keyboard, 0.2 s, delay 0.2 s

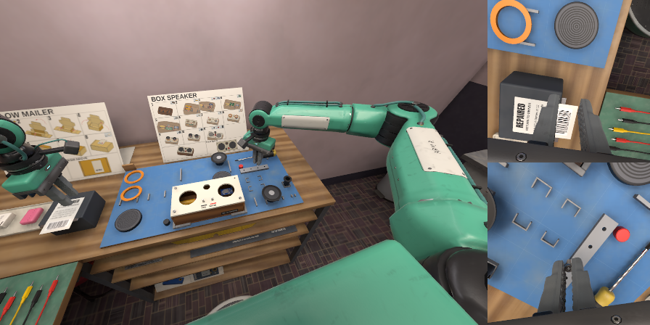R 57 483 506, 0 100 1, -85 -1 53, 8. L -476 391 268, 0 100 -1, 24 -1 -97, 22. Base. Camera 572, 0 70 72, 100 0 0

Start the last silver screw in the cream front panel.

R> a19 r10 s18 q22 x8
